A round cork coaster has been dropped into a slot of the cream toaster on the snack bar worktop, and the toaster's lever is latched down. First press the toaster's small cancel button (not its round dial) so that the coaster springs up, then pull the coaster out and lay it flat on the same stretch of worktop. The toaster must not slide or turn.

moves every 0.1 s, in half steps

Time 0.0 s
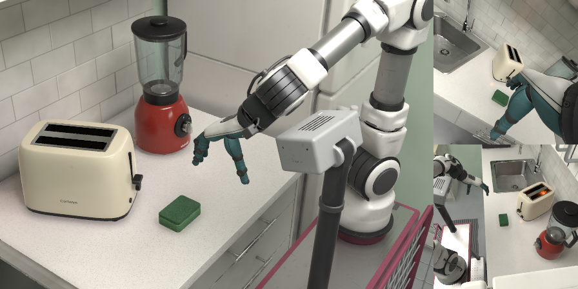C533 R506670491500600500418500557096t515488623i521606624m504606625r487607622e601593537

R501498498
Rt507504501i500503499m500501500
Rt537527501i501509496m500509499r500504499
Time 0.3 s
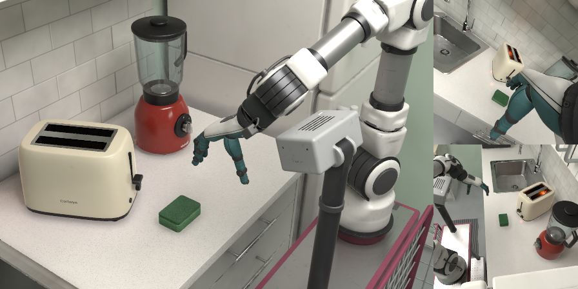C533 R506670491500600500418500557096t517489623i521606624m504606625r487607622e601593537

Rt558557487i503525486m500522495r499513495
Rt550581467i505530479m500538483r497528485
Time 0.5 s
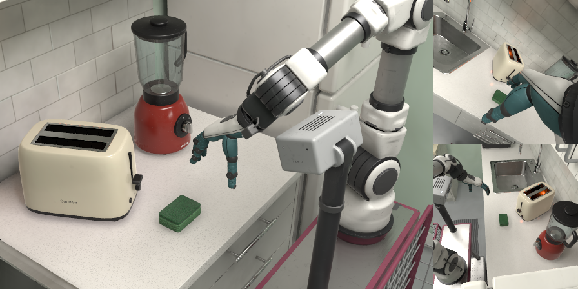C533 R506670491500600500418500557088t553513623i522615620m504617624r487612620e601593537

Rt509587453i504527478m500535479r496531480
Rt485560464i503516485r496521484
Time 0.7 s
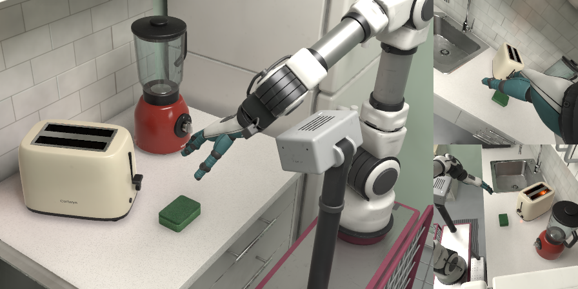C533 R506670491500600500418500557054t580571594i525635607m504644611r485634608e601593537

Rt480530482i501505495
Rt490509496i501503497m501500500
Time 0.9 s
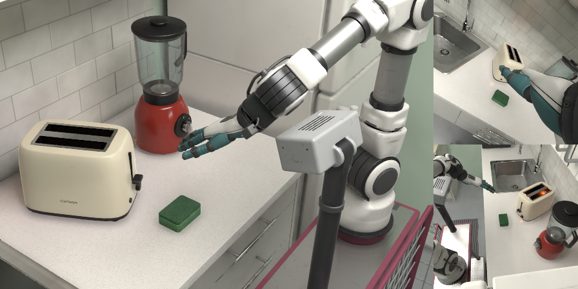C533 R506670491500600500418500557033t563599577i526641600m504651604r483642601e601593537

Rt494498506i501491508m501474517r501488510
Rt490490513i503485512m501417516r504440521
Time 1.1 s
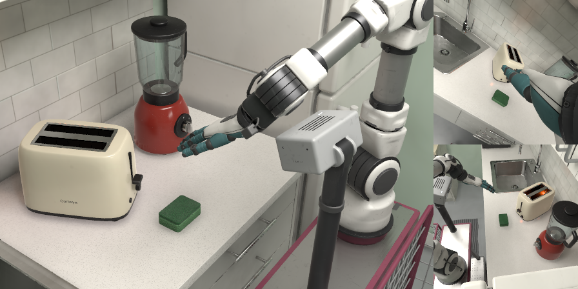C533 R506670491500600500418500557027t560600578i527639602m504645610r483640603e601593537

Rt482483515i503478516m501395475r507402493
Rt474483512i502483511m501424445r506415450
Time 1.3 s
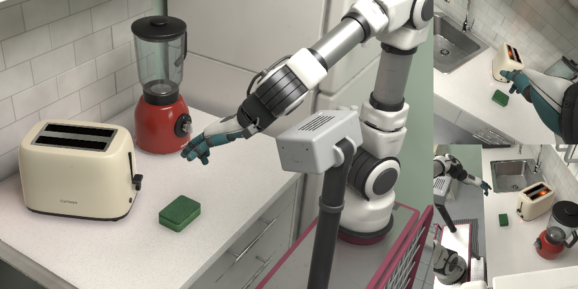C533 R506670491500600500418500557000t555588590i529626613m505568618r485579620e601593537

Rt479491505m501472448r505458440
Rt487495500m500497476
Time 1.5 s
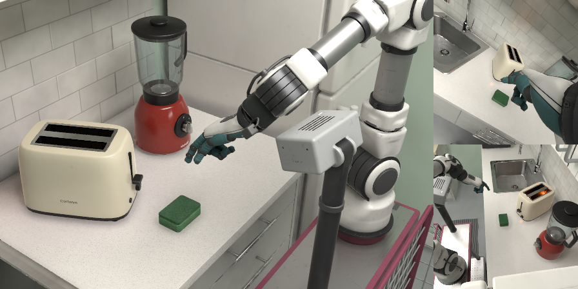C533 R506670491500600500418500557000t539586599i530617618m506540572r490537570e601593537

Rt494493496i499493503m500500492
Rm500500497r500500497
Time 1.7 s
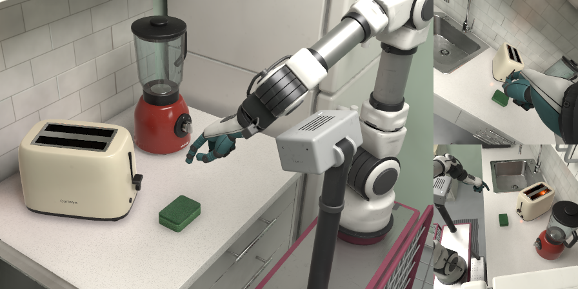C533 R506670491500600500418500557000t534583594i529614619m505540565r490537560e601593537

R496492501496504499500t500496499
R486484504489512496500t499498500
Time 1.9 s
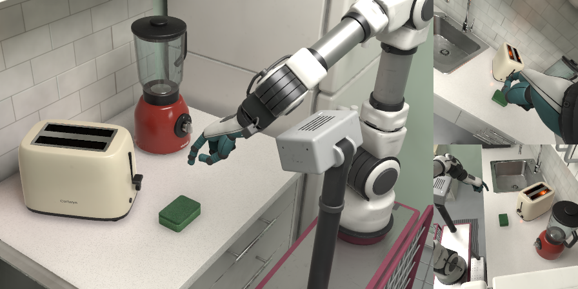C533 R505669491500600499418501558000t533580594i529610621m506540564r490537559e601593537

R478480510483520495500
R471478514479524493500
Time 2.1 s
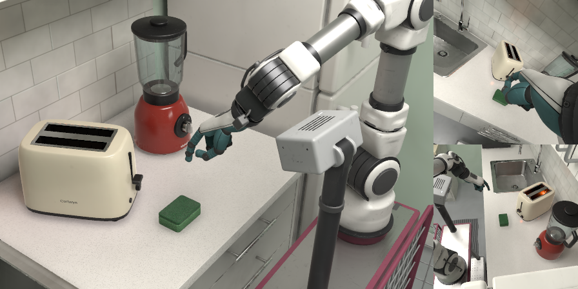C533 R503667492502600493422506563000t533579594i529610621m506540564r490537559e600593537

R469486518476528495500t500499500
R472494523476530497500
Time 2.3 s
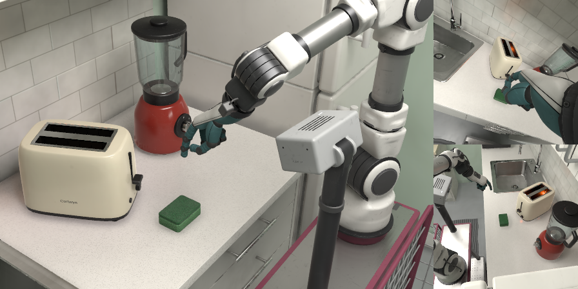C533 R500666494503599484429513569000t533578594i529610621m506540564r490537559e598593536

R475504526476530497500
R477512528478530497500
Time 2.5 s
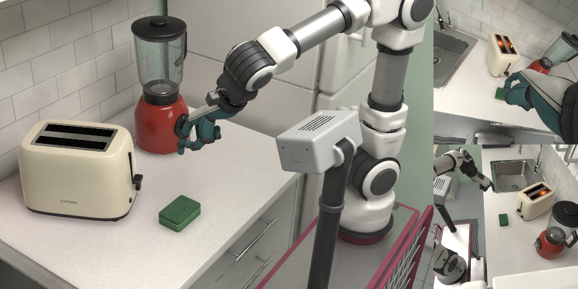C533 R497666496502597475437520575000t533578594i529610621m506540564r490537559e597593536

R478520529479530500500
R482528532479532502500
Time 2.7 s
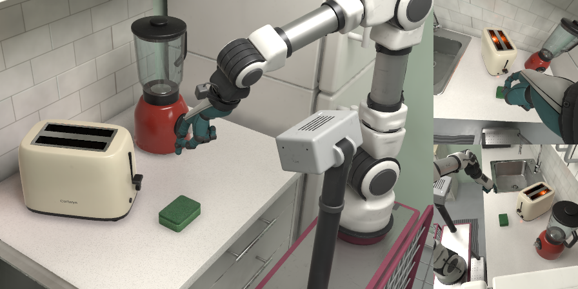C533 R494668499499595468446527580000t533578594i529610621m506540564r490537559e596593536

R484536531480532504500
R484542533481532507500
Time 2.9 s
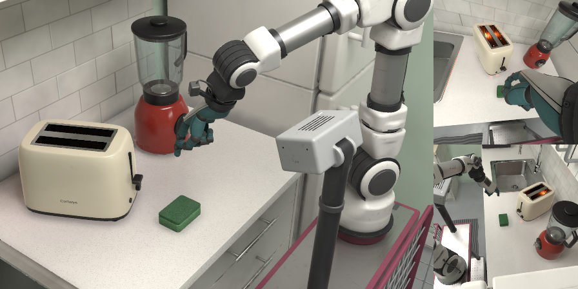C533 R492672502494592461455532583000t533578594i529610621m506540564r490537559e596593536

R485548533481532507500
R485554533481532509500
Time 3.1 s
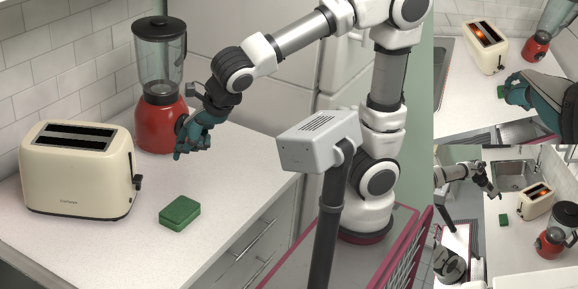C533 R490677506487589456464537585000t533578594i529610621m506540564r490537559e596593536

R484556533481530509500
R484558531480530511500
